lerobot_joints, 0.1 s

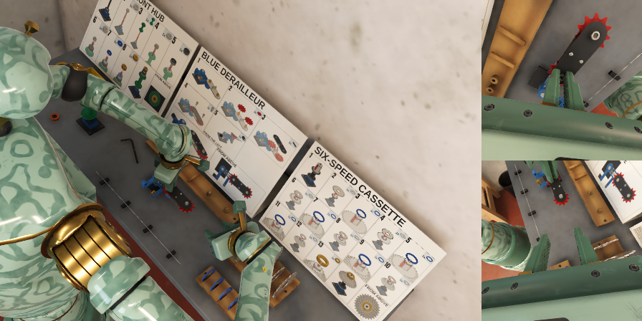R joints 21 71 -40 116 -94 57 -72, 368 -236 170, 15 69 -71, 98 -21 1, 38. L joints 60 7 -85 81 90 -103 -143, 407 -18 72, 0 0 -100, -93 -36 0, 9. Torso joints 455. Base. Camera -140 -610 1314, 49 34 -80, 71 -69 14
{"right_j1.pos": 20.9, "right_j2.pos": 71.0, "right_j3.pos": -40.1, "right_j4.pos": 115.9, "right_j5.pos": -94.2, "right_j6.pos": 57.3, "right_j7.pos": -72.3, "right_grip.pos": 35, "left_j1.pos": 59.8, "left_j2.pos": 6.8, "left_j3.pos": -85.0, "left_j4.pos": 80.7, "left_j5.pos": 89.6, "left_j6.pos": -103.3, "left_j7.pos": -142.6, "left_grip.pos": 8, "t1.pos": 455.1, "forward.pos": 0.0, "left.pos": 0.0, "turn_left.pos": 0.0}

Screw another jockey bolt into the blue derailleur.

{"right_j1.pos": 20.8, "right_j2.pos": 71.0, "right_j3.pos": -40.1, "right_j4.pos": 115.9, "right_j5.pos": -94.2, "right_j6.pos": 57.2, "right_j7.pos": -72.3, "right_grip.pos": 35, "left_j1.pos": 60.1, "left_j2.pos": 6.7, "left_j3.pos": -85.2, "left_j4.pos": 81.0, "left_j5.pos": 89.9, "left_j6.pos": -103.6, "left_j7.pos": -165.0, "left_grip.pos": 0, "t1.pos": 455.2, "forward.pos": 0.0, "left.pos": 0.0, "turn_left.pos": 0.0}
